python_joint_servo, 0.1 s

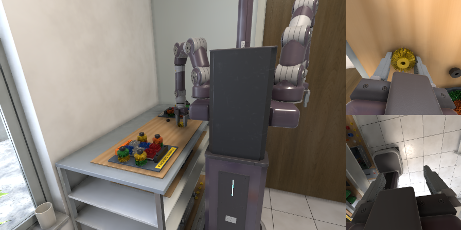R joints 20 14 14 134 0 18 -20, 306 -277 191, 0 0 -100, 0 -100 0, 94. L joints 46 25 55 97 2 4 112, 253 390 29, 0 0 -100, 34 94 0, 55. Torso joints 779. Base. Camera -877 -32 494, 87 38 -31, 38 -92 -5
right.servo_j([0.346, 0.245, 0.237, 2.338, 0.001, 0.323, -0.347])
right.gripper.move(0.094)
left.servo_j([0.807, 0.429, 0.961, 1.694, 0.030, 0.061, 1.961])
left.gripper.move(0.055)
torso.move(0.779)
base.move(0.000, 0.000, 0.000)

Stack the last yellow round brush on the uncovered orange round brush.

left.servo_j([0.806, 0.430, 0.958, 1.693, 0.026, 0.065, 1.965])
left.gripper.move(0.050)
